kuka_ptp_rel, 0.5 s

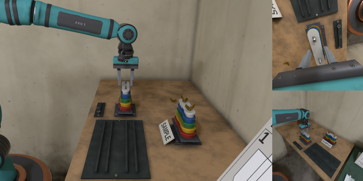R joints -23 1 101 0 78 -79, 620 239 139, 0 0 -100, -98 -21 0, 44. Camera 830 -779 465, -15 93 -33, 99 17 3

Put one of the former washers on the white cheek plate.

PTP_REL {A1 1.49, A2 -6.37, A3 7.42, A4 -0.01, A5 -1.01, A6 -1.49}
GRIP(25.7)
